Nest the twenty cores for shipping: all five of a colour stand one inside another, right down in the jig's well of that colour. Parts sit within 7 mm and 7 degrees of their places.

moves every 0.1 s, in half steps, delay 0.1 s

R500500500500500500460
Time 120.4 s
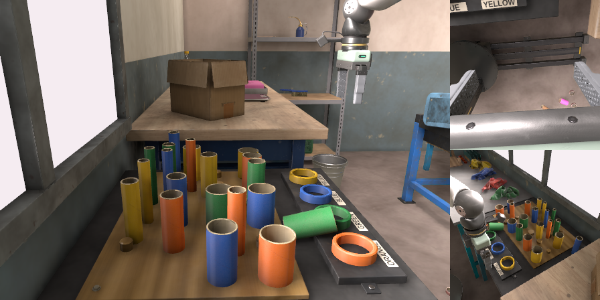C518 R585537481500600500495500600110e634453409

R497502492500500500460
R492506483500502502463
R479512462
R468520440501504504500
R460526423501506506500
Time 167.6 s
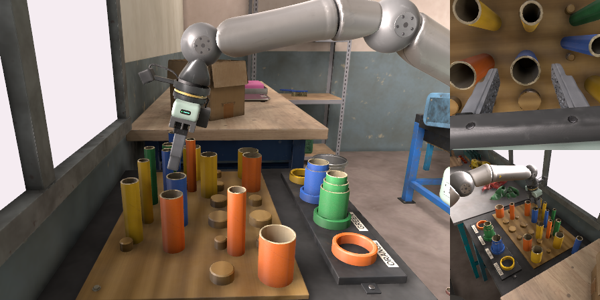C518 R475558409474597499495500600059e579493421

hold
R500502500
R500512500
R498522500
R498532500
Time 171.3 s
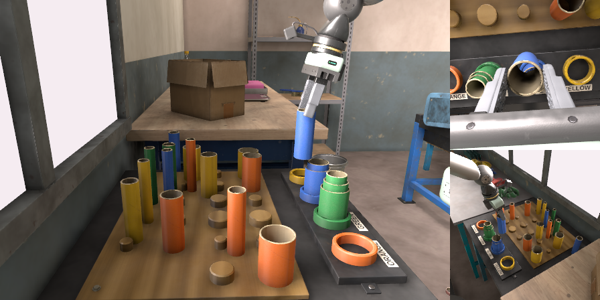C518 R547538435474596498495500600040e641443433

R540512515
R517516506
hold
hold
hold
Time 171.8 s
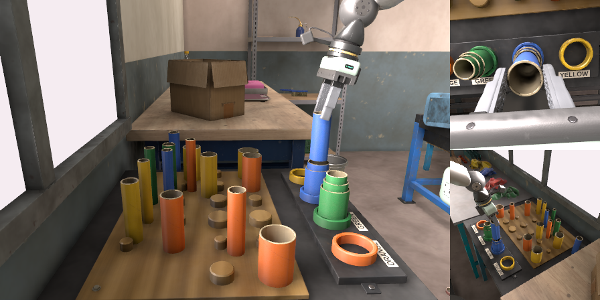C518 R555541438474597498495501600040e649441433

R500504500
R500508500
R500510500
R500514500
R500522500
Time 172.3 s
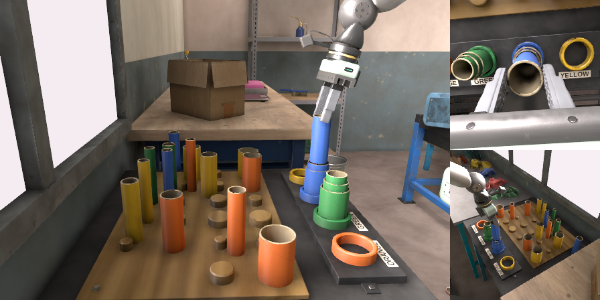C518 R555542438474597498495501600040e648441433

R500532500
R500542500
R500550500
R500552500
R502554500
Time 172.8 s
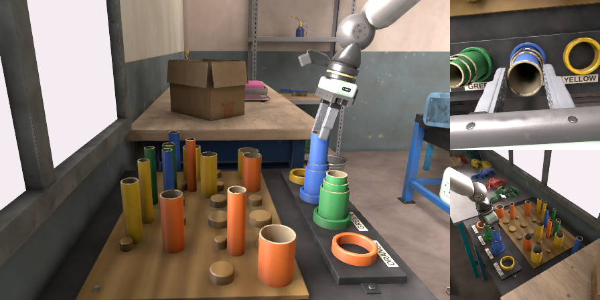C518 R555554438474597498495501600040e643442434

R500554500
R500550500
R500534500
R500518500
hold
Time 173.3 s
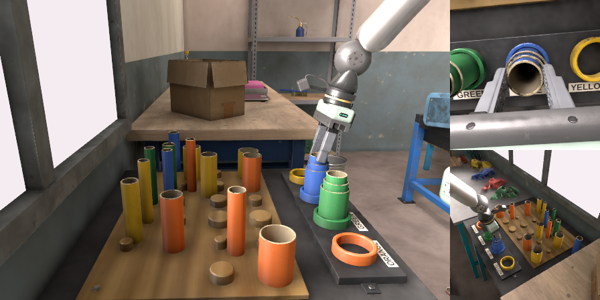C518 R554566437474597498495501600040e634445434

hold
hold
R500500500502500500515
hold
hold
hold
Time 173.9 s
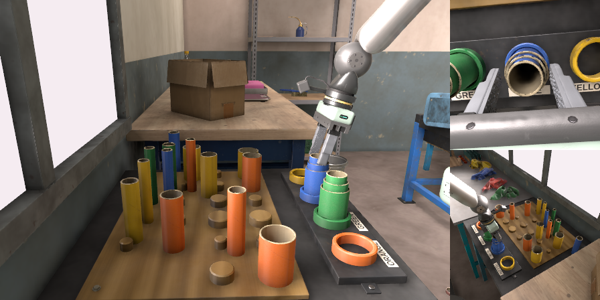C518 R554566437474597499495500600055e633445434

R500494500
R500484500
R497474504498502500500
R488466514498506498500
R472470530499512494521
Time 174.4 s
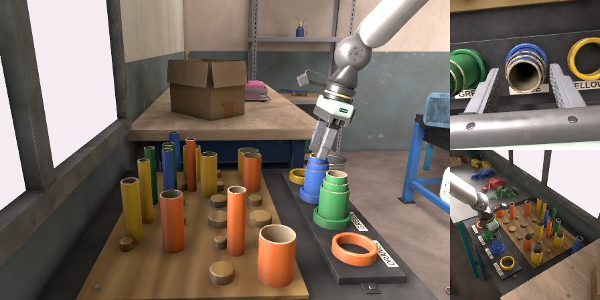C518 R554563438474597498496501600055e635444434

R452486547499518490500
R439500560498522488500
R434508567498526488500
R434512567498526488500
R432516567498526488500
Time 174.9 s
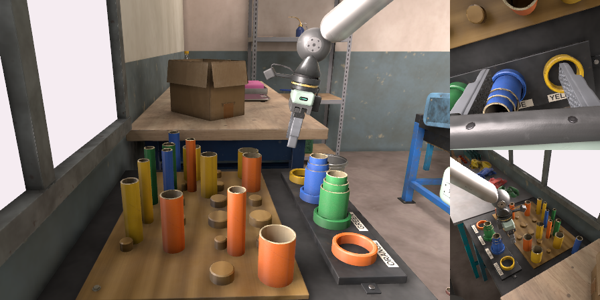C518 R539560453484599501517502599076e623449436

R434518569496526488500
R434520567496526488500
R437522563498524488500
R445522556499520490500
R459520542499516492500
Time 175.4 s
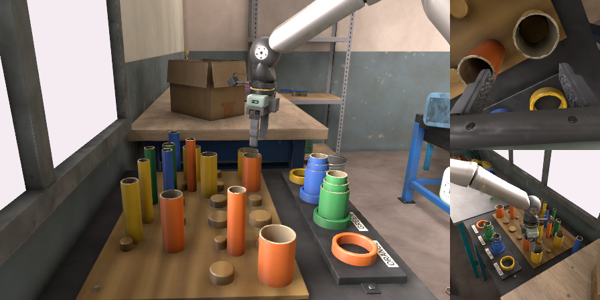C518 R521565471497600500540501592076e601464443

R475518525499510496500
R487512512
R497506506500502500500
R500500500
hold
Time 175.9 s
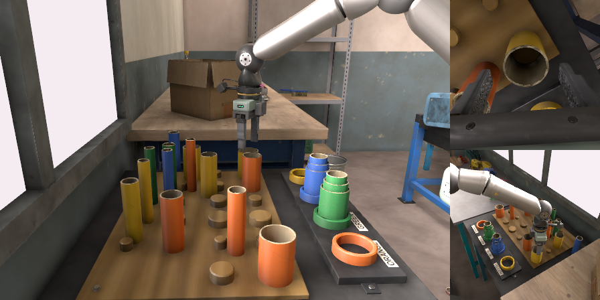C518 R516569477500600500546500589076e593473447

hold
R500512500
R500524500
R500534502
R500536502
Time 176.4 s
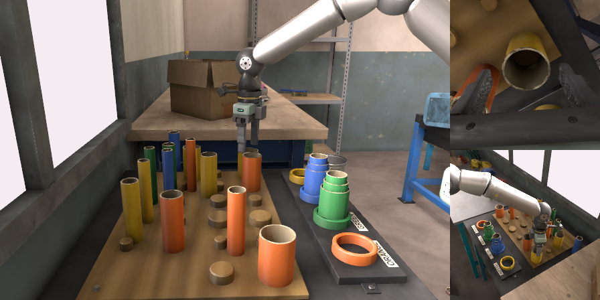C518 R516571476500600500546500589076e592473447

R500530500
R500520498
R500510500
R500504500
hold
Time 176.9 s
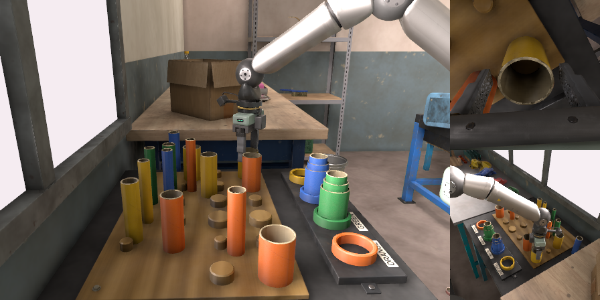C518 R516578477500600500546500589076e590476447

R500500500500500500479
hold
R500500500
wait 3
R500486500
R500470500
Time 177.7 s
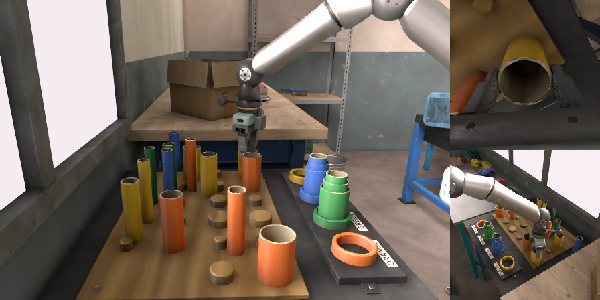C518 R516578477500600500546500589057e590476447

R500454500
R504448499500498500500
R529456492500490500500
R558472484500482500500
R582484477500474500500
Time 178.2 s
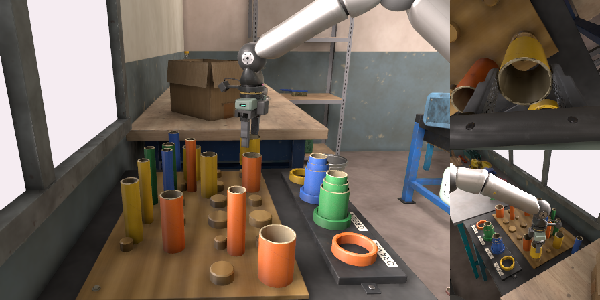C518 R519567476500600500543500590057e595470446

R594492476500468500500
R599498473500466498500
R597502473500468498500
R584510477498472500500
R568514483498478500500
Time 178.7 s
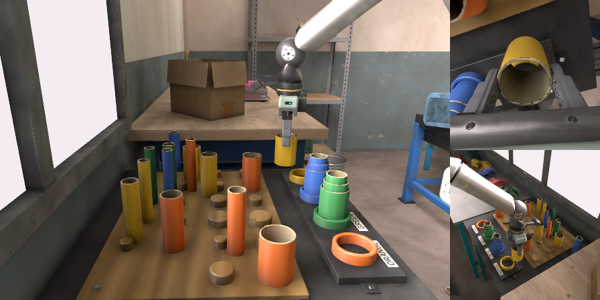C518 R544565469500600500515500599057e614455443

R541518491500488498500
R515516494500494498500
R502512498
hold
hold
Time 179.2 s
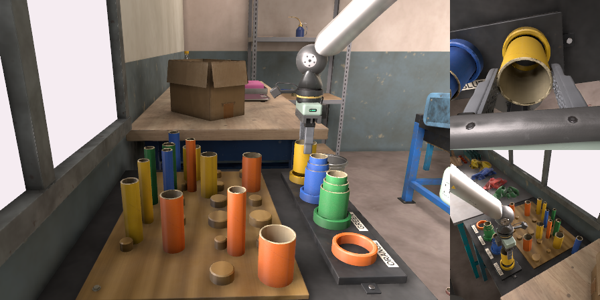C518 R554569466500600499503501600057e619452443

hold
R500502502
R502506502
R502510502
R500514500
R500522500
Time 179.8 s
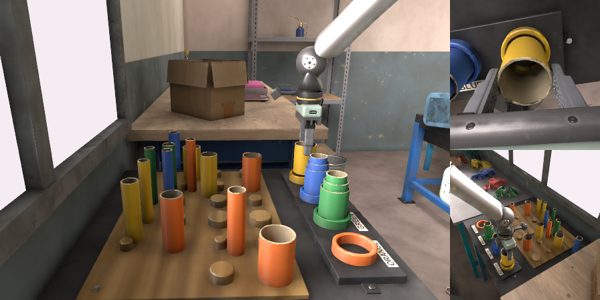C518 R554571467500600499504501600057e618452444

R500528500
R500524500
R500514500
hold
hold
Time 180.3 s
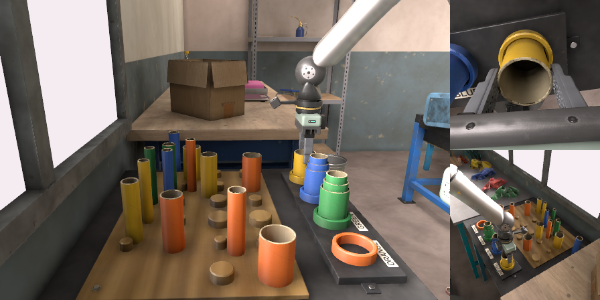C518 R554576466500600499504501600057e615454445

hold
R500500500500500500515
hold
hold
hold
R500492500
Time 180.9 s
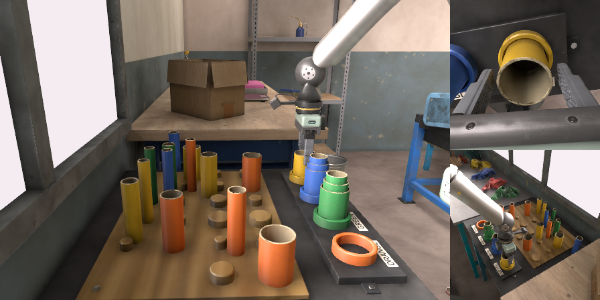C518 R554576466500600499504501600072e615454445

R500480500
R494466501
R482454502500502502500
R456454504501502504496
R424464504501502508500
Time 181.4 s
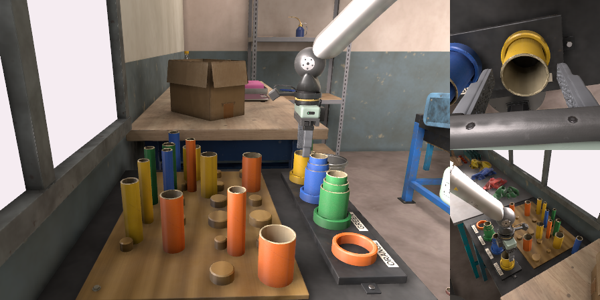C518 R552569467499600499504501600072e618452444

R400476505501502510500
R392482508501504510500
R388486508502504512500
R388490508502504512500
R388492508502504512500
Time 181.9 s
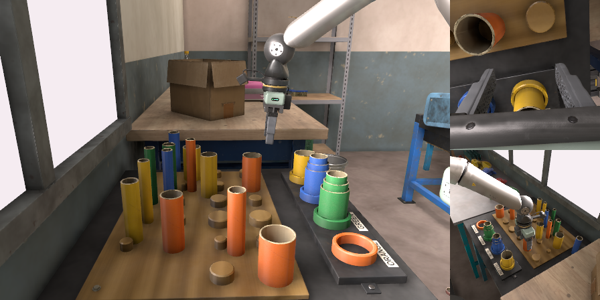C518 R526562469491600500507500600068e607460445

R386494509502504512500
R388494508502504512500
R388496508502504512500
R390498508502502512500
R398502507502502512500
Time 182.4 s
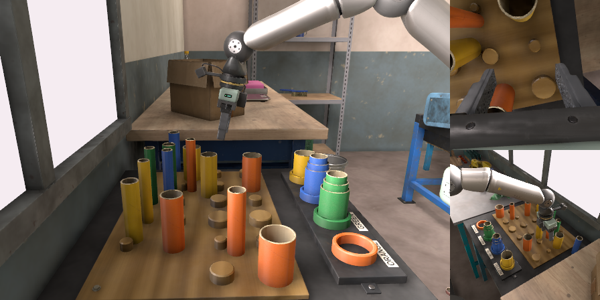C518 R495560471481598502511500599068e590477447

R420506506501504510500
R448510505501502508500
R472508502
hold
R498502500
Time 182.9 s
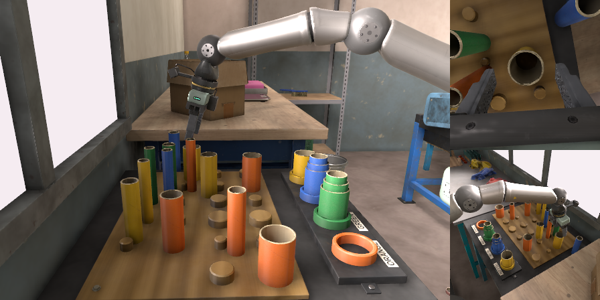C518 R476562472474597503513500599068e579495449

hold
hold
R500510500
R500522502
R498534502
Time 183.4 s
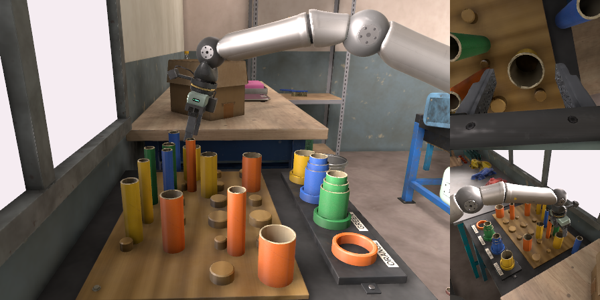C518 R476563472474597503513500599068e579495449

R498538500
R500532500
R500520500
R500510500
hold
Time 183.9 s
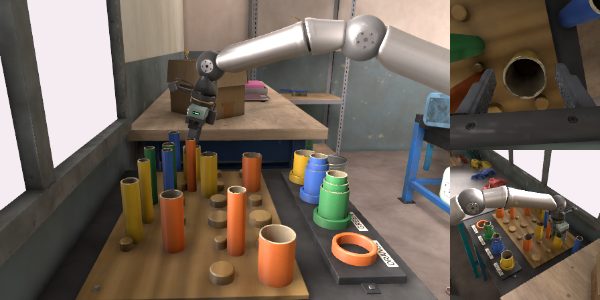C518 R476571473474597503513500599068e577498449

hold
R500500500500500500479
R500500500
hold
hold
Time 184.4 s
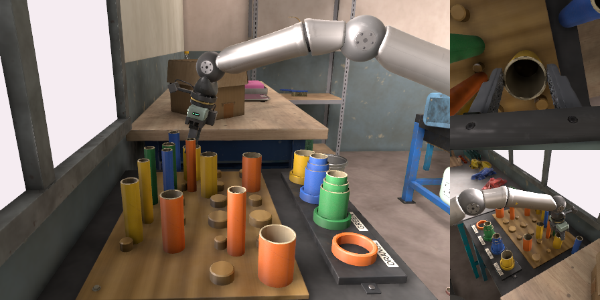C518 R476571473474597503513500599049e577498449

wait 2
R500484500
R500468500
R500456500
R502448500
R514434500
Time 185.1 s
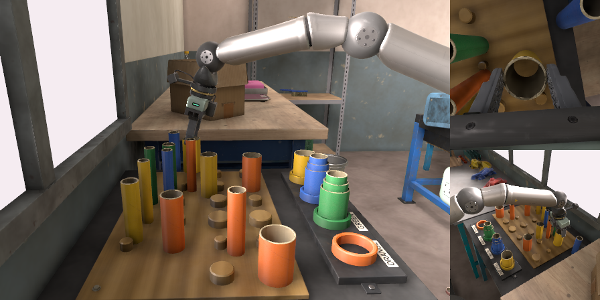C518 R476564472474597503513500599048e578496449

R530428498500498500500
R556434497500496500500
R578448494500496500500
R592462492500494500500
R596476492500494498500
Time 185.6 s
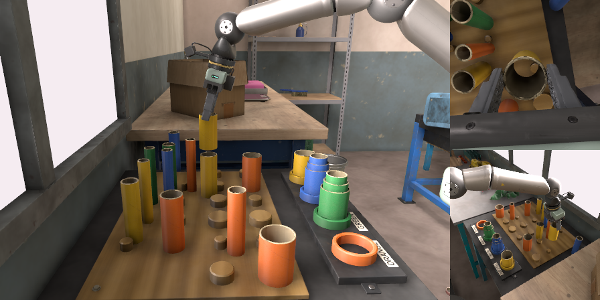C518 R490547471473596503510500600048e589477447

R600484493500494498500
R602490493500492498500
R602496493500492498500
R600500491500494498500
R602500491500494500500
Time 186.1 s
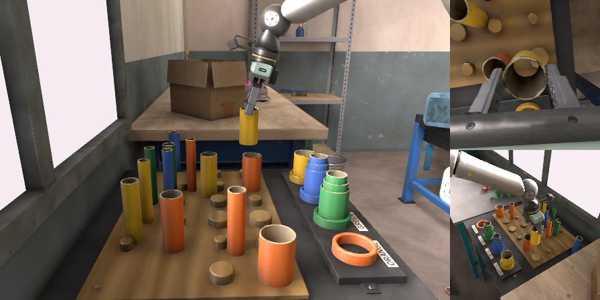C518 R518544469474596501503500600048e612456445

R602500493500494500500
R600504493500494498500
R596506492500494498500
R586508493500494498500
R570512495500496498500
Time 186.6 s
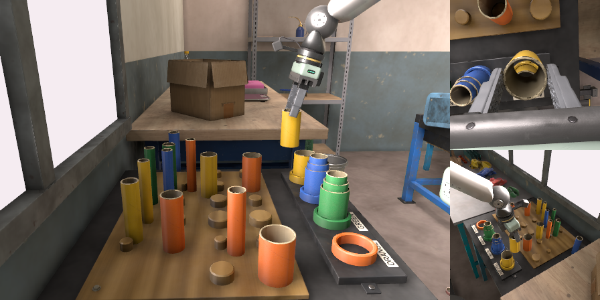C518 R545545467473596500497499600048e634445442

R542516497
R518514498500498500500
R504510499
hold
hold
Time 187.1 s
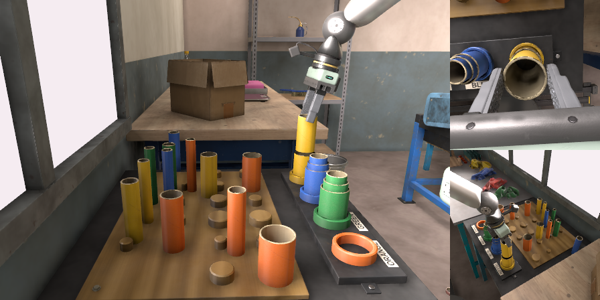C518 R553548466473596499495499600048e641443440

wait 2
R500502500500500498500
R500506502
R500512502
R500516500
R500522498
